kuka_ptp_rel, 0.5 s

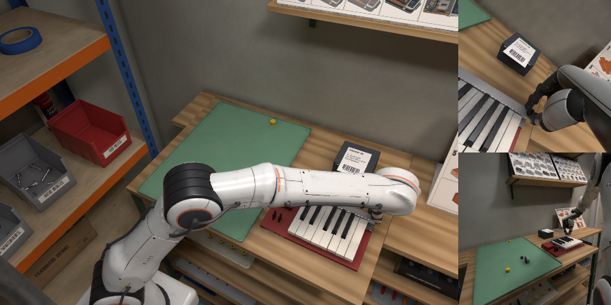R joints 53 32 77 19 59 -83, 564 -487 950, -2 -1 -100, 100 -7 -2, 0, tips 9 55 177, 34 77 179, 9 63 98, -14 59 87, -31 58 78. Torso joints 443. Base. Camera -86 -450 1801, 58 38 -71, 47 -88 -9

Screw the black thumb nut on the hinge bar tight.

SET_thumb({thumb_x 5.9, thumb_y -0.2, thumb_z -2.1})
SET_index({index_x -5.3, index_y 1.9, index_z -1.0})
SET_middle({middle_x 0.0, middle_y -0.1, middle_z 1.1})
SET_ring({ring_x 0.1, ring_y -1.0, ring_z 1.2})
SET_little({little_x 0.6, little_y 0.0, little_z 0.9})
